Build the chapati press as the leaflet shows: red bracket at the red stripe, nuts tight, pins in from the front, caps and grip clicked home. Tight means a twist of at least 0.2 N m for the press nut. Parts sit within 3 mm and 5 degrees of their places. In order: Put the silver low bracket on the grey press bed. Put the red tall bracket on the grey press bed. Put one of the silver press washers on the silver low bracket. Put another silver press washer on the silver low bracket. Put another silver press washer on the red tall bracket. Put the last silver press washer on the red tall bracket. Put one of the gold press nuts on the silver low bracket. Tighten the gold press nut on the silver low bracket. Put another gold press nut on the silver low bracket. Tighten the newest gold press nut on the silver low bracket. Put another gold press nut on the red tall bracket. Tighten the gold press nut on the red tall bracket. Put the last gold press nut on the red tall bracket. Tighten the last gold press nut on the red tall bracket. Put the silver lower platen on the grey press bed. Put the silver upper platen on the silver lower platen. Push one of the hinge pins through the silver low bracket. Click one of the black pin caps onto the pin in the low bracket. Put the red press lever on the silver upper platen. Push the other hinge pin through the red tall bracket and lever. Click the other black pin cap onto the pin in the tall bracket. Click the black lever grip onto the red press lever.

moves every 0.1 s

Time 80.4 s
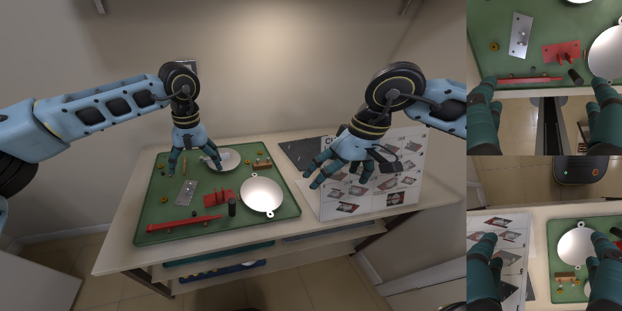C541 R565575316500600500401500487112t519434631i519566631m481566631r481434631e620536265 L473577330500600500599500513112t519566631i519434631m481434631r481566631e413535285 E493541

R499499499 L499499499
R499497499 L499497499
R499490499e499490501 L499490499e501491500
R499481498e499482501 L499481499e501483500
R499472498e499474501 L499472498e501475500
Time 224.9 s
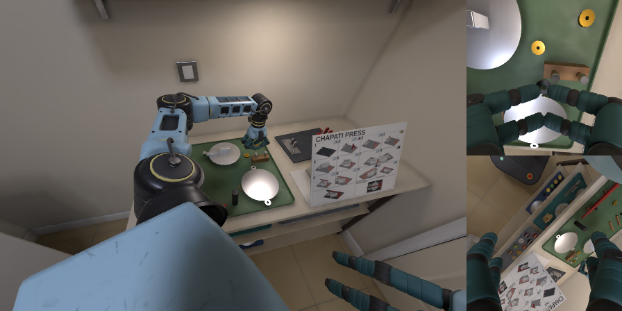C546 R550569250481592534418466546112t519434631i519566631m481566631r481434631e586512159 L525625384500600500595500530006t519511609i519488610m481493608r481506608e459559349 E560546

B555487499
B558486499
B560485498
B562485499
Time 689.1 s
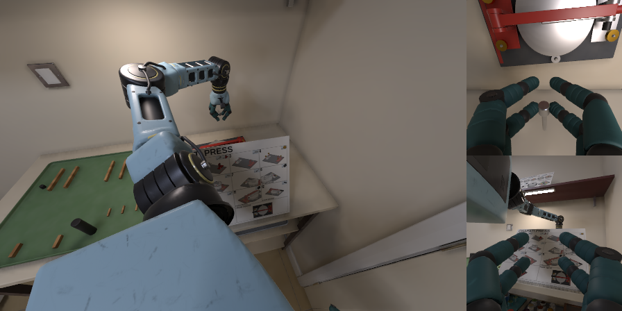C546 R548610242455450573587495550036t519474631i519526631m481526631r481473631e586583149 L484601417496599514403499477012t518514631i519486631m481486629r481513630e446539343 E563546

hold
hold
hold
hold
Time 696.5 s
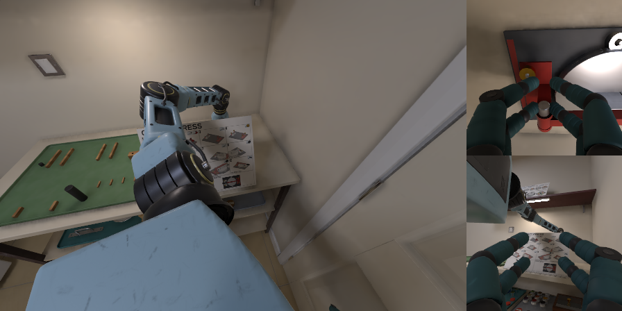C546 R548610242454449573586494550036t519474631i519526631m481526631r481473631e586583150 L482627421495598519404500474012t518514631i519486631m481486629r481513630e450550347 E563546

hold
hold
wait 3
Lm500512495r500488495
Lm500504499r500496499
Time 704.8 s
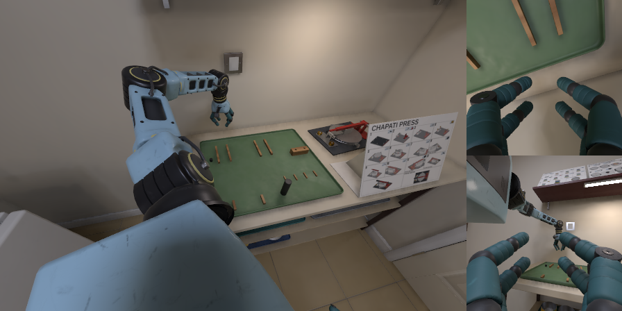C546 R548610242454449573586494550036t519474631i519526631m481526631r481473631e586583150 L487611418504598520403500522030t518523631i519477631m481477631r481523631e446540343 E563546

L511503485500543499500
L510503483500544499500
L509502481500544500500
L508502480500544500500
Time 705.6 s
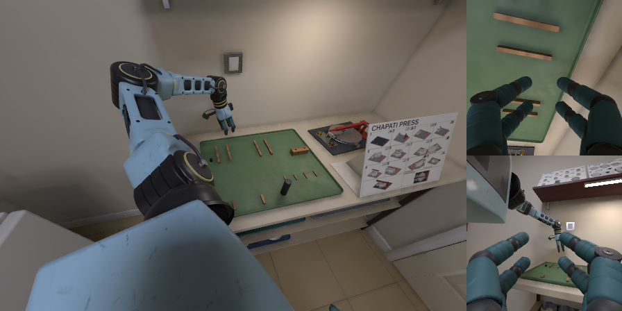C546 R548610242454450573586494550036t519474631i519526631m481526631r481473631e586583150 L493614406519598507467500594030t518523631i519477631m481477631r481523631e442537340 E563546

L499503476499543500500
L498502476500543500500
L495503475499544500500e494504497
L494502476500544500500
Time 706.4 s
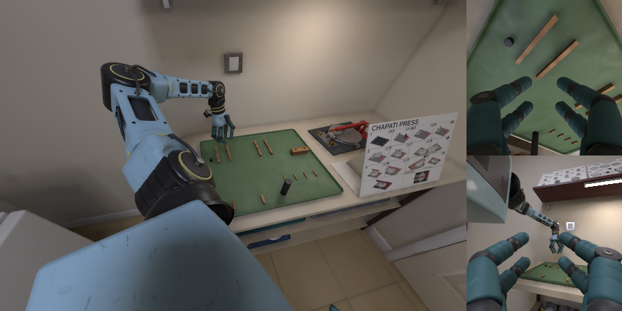C546 R548610242454450573586494550036t519474631i519526631m481526631r481473631e586583150 L490616390516598487562500578030t518523631i519477631m481477631r481523631e439537338 E563546

L486503481500543500500
L484503482500543500500
L484503484499543500500
L483503485499543500500
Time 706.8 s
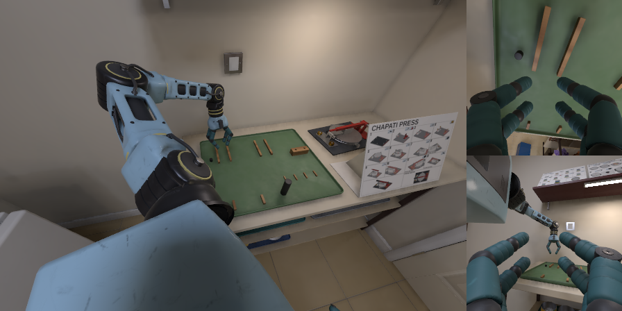C546 R548610242454450573586494550036t519474631i519526631m481526631r481473631e586583150 L485618384508598481592500539030t518523631i519477631m481477631r481523631e438536337 E563546

L482503487499543500500
L482503489500544500500
L482502491500544500500
L483502493500543500500
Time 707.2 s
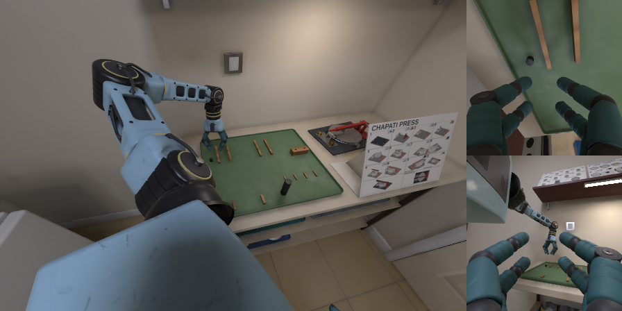C546 R548610242454450573586494550036t519474631i519526631m481526631r481473631e586583150 L479619381498598480599500489030t518523631i519477631m481477631r481523631e437535336 E563546

L483503495500543500500e496500497
L483503497500543500500e496501497
L484503499500543500500
L485503500500543500500
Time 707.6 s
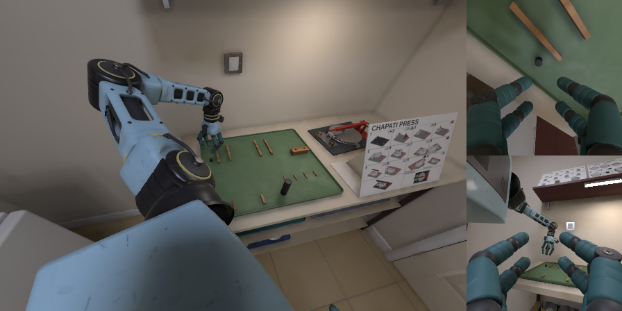C546 R548609242454450573586494550036t519474631i519526631m481526631r481473631e586583150 L473620380489598483582500443030t518523631i519477631m481477631r481523631e435535335 E563546

L486503501500543500500
L488503502500543501500
L488502504500543501500
L490502504500541500500
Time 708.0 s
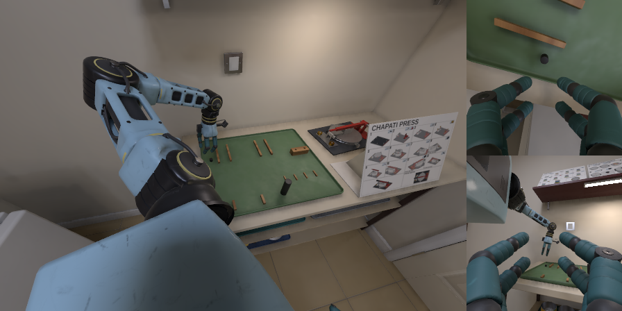C546 R548609242454450573586494550036t519474631i519526631m481526631r481473631e586583150 L469621381481598491545500411030t518523631i519477631m481477631r481523631e435534334 E563546

L492501503500530500500
hold
hold
hold
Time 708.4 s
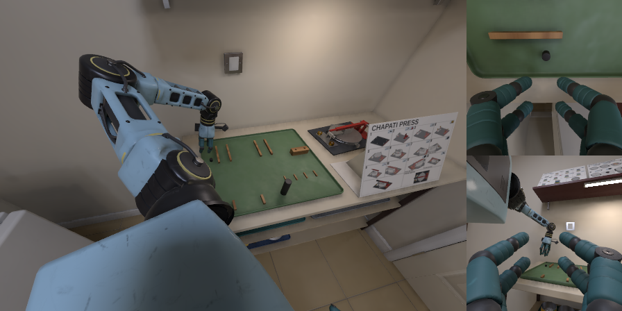C546 R548609242454450573586494550036t519474631i519526631m481526631r481473631e586583150 L467622382479598496520500402030t518523631i519477631m481477631r481523631e434533333 E563546

hold
L502516497
L503532496
L503544497
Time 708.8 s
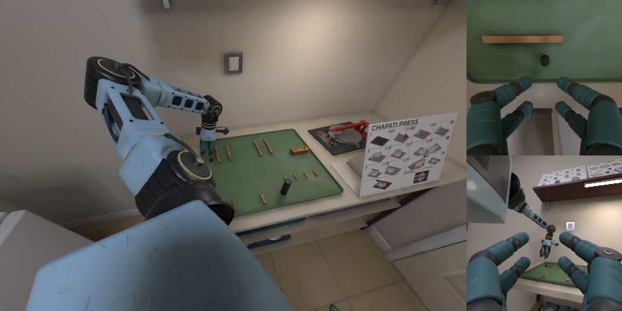C546 R548609242454450573586494550036t519474631i519526631m481526631r481473631e586583150 L468628382479598496520500402030t518523631i519477631m481477631r481523631e435534334 E563546

L501543498
L501535498
L500525498
hold
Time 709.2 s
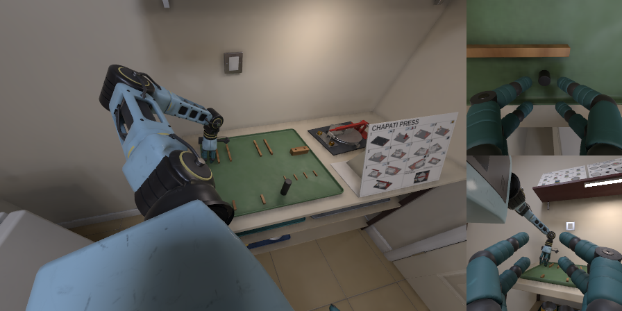C546 R548609242454450573586494550036t519474631i519526631m481526631r481473631e586583150 L468640381479598495520500402030t518523631i519477631m481477631r481523631e438539338 E563546

L500505499
hold
hold
hold
Lt500495500i500505500m500504500r500495500
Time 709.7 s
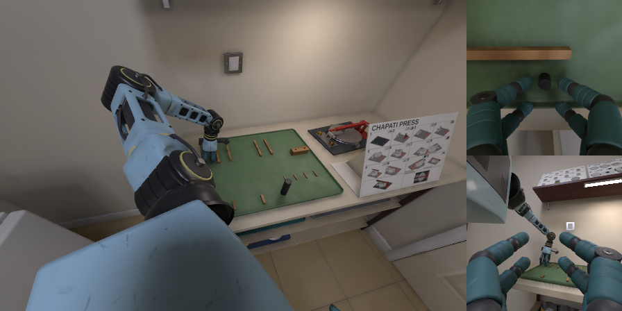C546 R548609242454450573586494550036t519474631i519526631m481526631r481473631e586583150 L468641382479598496520500402030t518523631i519477631m481477631r481523631e439540339 E563546

hold
Lt500495500m500504500r500495500
Lt500495500i500505500m500504500r500495500
Lt500495500i500505500m500504500r500495500
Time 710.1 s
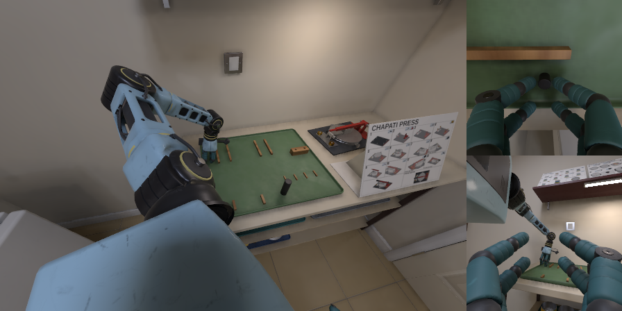C546 R548609242454450573586494550036t519474631i519526631m481526631r481473631e586583150 L468641382480598496520500402018t518517631i519483631m481482631r481517631e439540339 E563546

Lt500495500m500504500r500495500
Lt500495500i500505500m500504500r500495500
Lt501500500i500499500m500504500r500495500
Lt500501500m500504500r500495500
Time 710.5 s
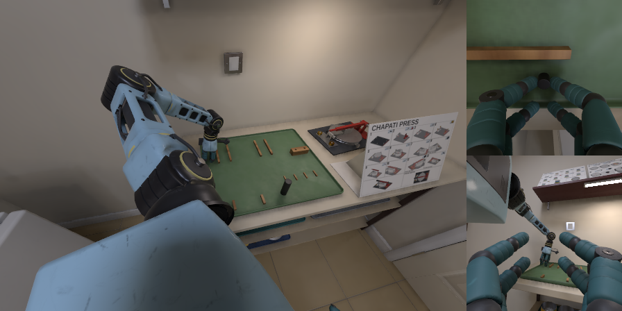C546 R548609242454450573586494550036t519474631i519526631m481526631r481473631e586583150 L468640382480598496520500402014t519514632i519484632m481486631r481511631e439539339 E563546

Li500500499m500504500r500495500
Lm500504500r500495500
Lm500504500r500495500
Lt500498499m500499500r500499500
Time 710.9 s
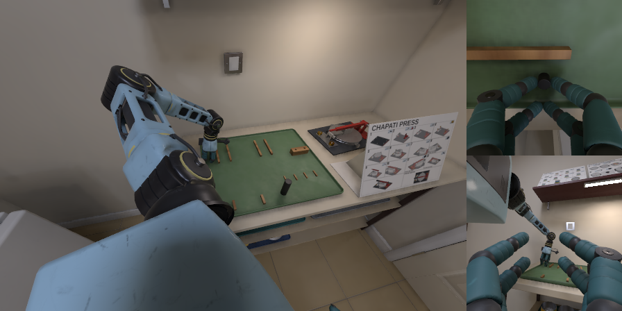C546 R548609242454450573586494550036t519474631i519526631m481526631r481473631e586583150 L468641382480598496520500402015t518515631i519484631m481491631r481506631e439540339 E563546

Lt500493497i500508497m500506497r500493496
Lt500488496i500516494m500513494r500487493
Lt500487495i500520491m500518491r500483490
Lm500516492
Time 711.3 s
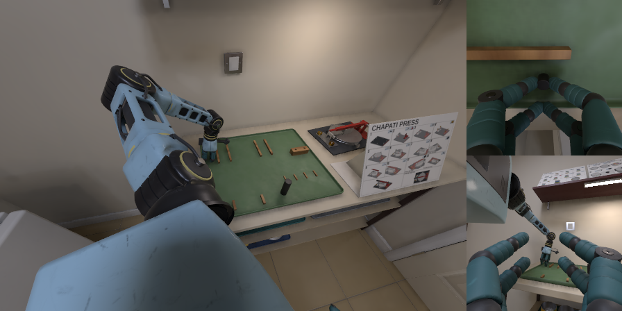C546 R548609242454450573586494550036t519474631i519526631m481526631r481473631e586583150 L468641382479598496520500402010t518512630i519486630m481493629r481504629e439540339 E563546

hold
Lr500485492
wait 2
L499493499
L501485498e494497495
L507477495
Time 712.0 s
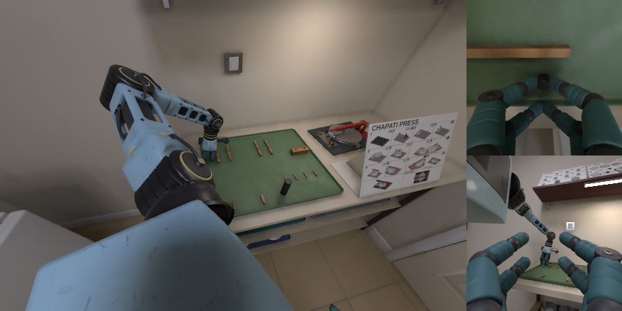C546 R548609242454450573586494550036t519474631i519526631m481526631r481473631e586583150 L468639381479598496520500402010t518512630i519486630m481493629r481504629e438539338 E563546

L516475491
L528481485
L539490481
L547496477
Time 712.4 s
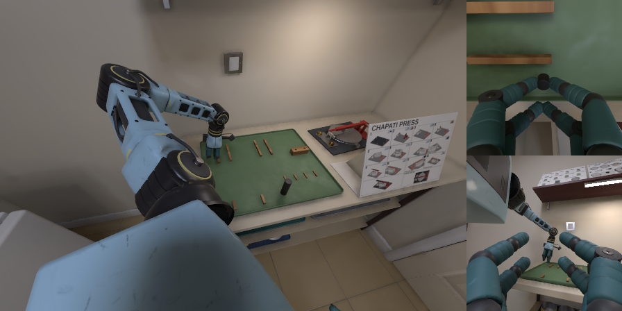C546 R548609242454449573586494550036t519474631i519526631m481526631r481473631e586583150 L476632378479598496520500402010t518512630i519486630m481493629r481504629e438538338 E563546

L549499476
L549501476
L545502477
L535507483
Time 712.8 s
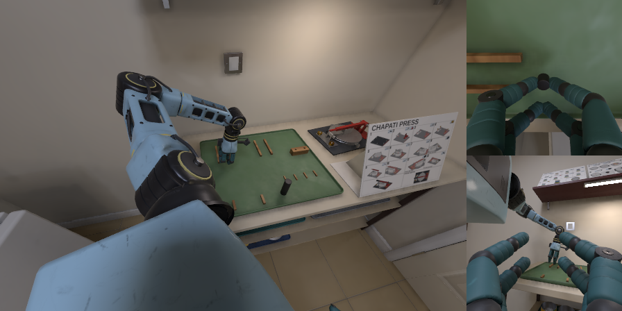C546 R548609242454450573586494550036t519474631i519526631m481526631r481473631e586583150 L492633370479598496520500402010t518512630i519486630m481493629r481504629e442544342 E563546

L522512488
L511517494
L504518497
L500514498
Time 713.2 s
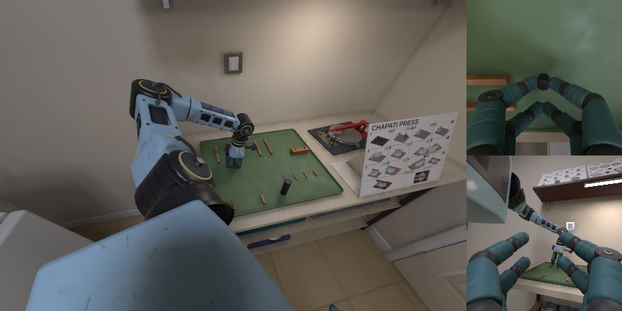C546 R548609242454450573586494550036t519474631i519526631m481526631r481473631e586583150 L498638368479598496520500402010t518512630i519486630m481493629r481504629e446548345 E563546

L499507499
hold
hold
hold
L500500499
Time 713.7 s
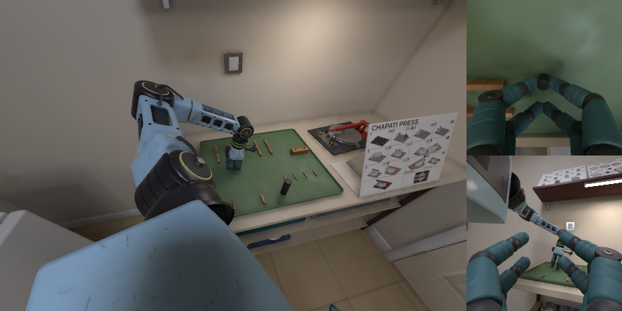C546 R548609242454450573586494550036t519474631i519526631m481526631r481473631e586583150 L498640368479598496520500402010t518512630i519486630m481493629r481504629e447549345 E563546

L500501499
L501502499
L501503499
hold
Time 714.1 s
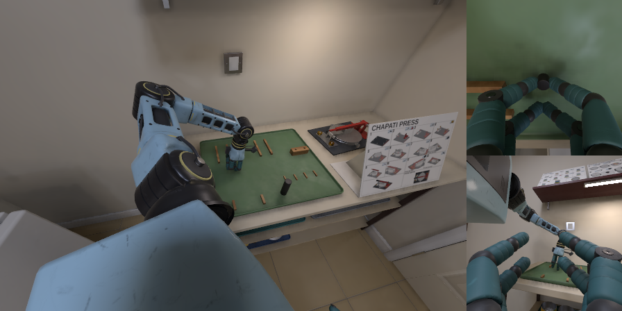C546 R548609242454450573586494550036t519474631i519526631m481526631r481473631e586583150 L498640368479598496520500402010t518512630i519486630m481493629r481504629e447550345 E563546

hold
L499500499
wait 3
Lt500492497i500515494m500512494r500489494
Lt500497499i500505498m500504498r500496498
Lt500501500i500499500m500499500r500501500
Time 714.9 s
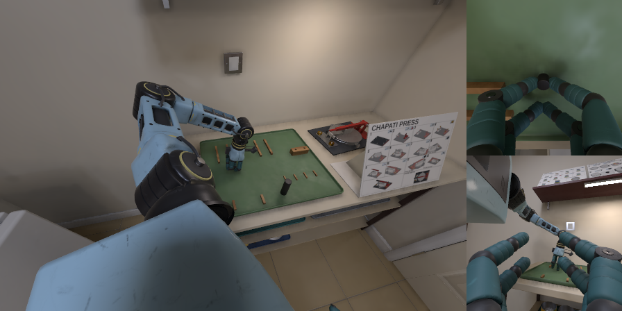C546 R548609242454450573586494550036t519474631i519526631m481526631r481473631e586583150 L498641368479598496520500402011t518512630i519485630m481493630r481504629e447550345 E563546

Lt500503500i500497500m500497500r500503500
Lt500505500i500495500m500495500r500505500
Lt500512500i500488500m500487501r500517501
Lt500510500i500490500m500487501
